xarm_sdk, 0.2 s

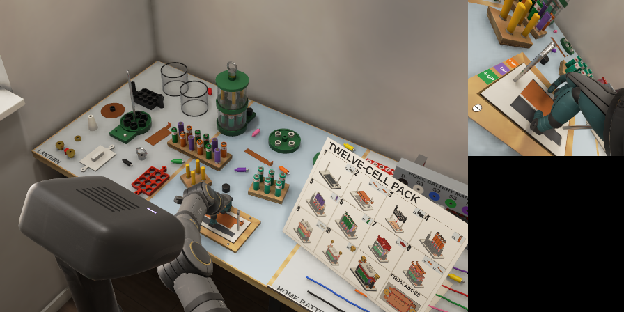R 606 267 829, -1 -2 -100, 97 -25 0, 30, tips 14 11 91, 13 68 92, 5 38 53. Base. Camera -320 -98 2029, 68 24 -69, 34 -94 0
arm.set_servo_cartesian([606.2, 267.2, 828.8, -179.7, 1.5, 75.7])
arm.set_gripper_position(312)
arm.move_thumb(13.9, 10.7, 91.5)
arm.move_index(12.8, 67.9, 91.8)
arm.move_middle(5.4, 37.8, 53.4)
base.move(0.0, 0.0, 0.0)

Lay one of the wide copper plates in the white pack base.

arm.set_servo_cartesian([607.8, 266.6, 837.2, -179.5, 1.6, 75.7])
arm.set_gripper_position(302)
arm.move_index(12.8, 66.5, 91.9)
arm.move_middle(5.4, 37.8, 53.3)
base.move(0.1, -0.1, 0.0)
